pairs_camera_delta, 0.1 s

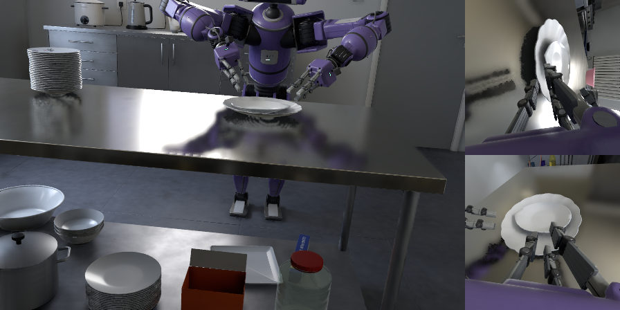R 32 -278 1668, 38 78 -50, -92 36 -14, 19. L 245 -228 1661, -72 63 -29, -40 -72 -57, 19. Camera 989, 6 -95 -32

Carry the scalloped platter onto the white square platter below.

R: position x=-14 y=+3 z=+2 rotation rx=+9.4 ry=+12.1 rz=-12.1 | L: position x=-1 y=+0 z=+1
